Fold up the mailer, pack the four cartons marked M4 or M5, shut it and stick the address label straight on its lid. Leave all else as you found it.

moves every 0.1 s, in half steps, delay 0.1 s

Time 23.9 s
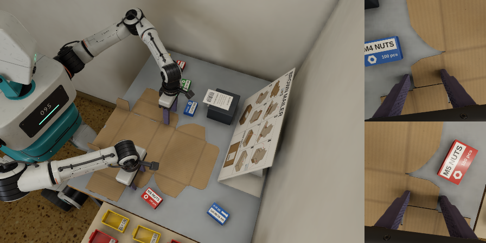C558 R465752341502600505462505408066e393675312 L494752413498600495462495408066e458681481

R505504514 L495504488e500492492
R508502519 L492504483
L493502486
R504500509
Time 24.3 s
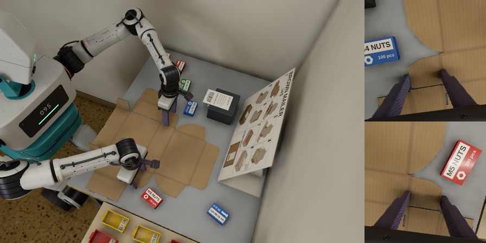C558 R465753343502600504462504408067e395676314 L493752412499600496462496407067e458680480

R504494509 L496496491
R504488509 L496488491
R503480511 L496480491
R503476513e497486510 L495476488
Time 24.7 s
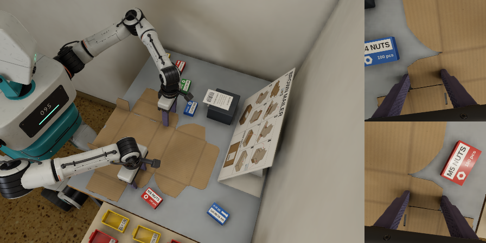C558 R465751343501600503462504408068e394675314 L493751411498600496462496407067e458679479

R504472516 L493472486
R506470518 L494470484
R507470520 L491468479
R507474520 L492472481
